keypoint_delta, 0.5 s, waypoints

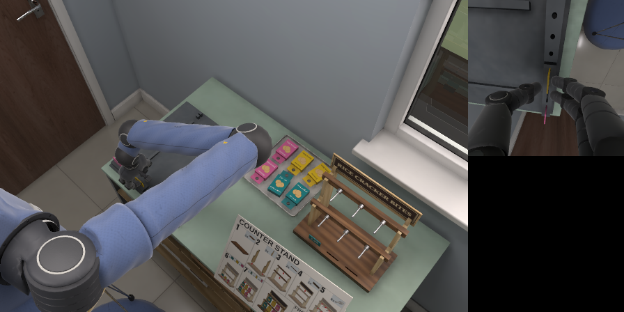R -432 1534 879, -10 97 23, -68 10 -72, 16, tips 0 -20 177, 15 19 179, -15 19 179. Base. Camera 1620, -4 85 53, 100 4 0

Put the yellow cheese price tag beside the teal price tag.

R498527501502500504496501498t500500500i500500500m500500500 B500500500
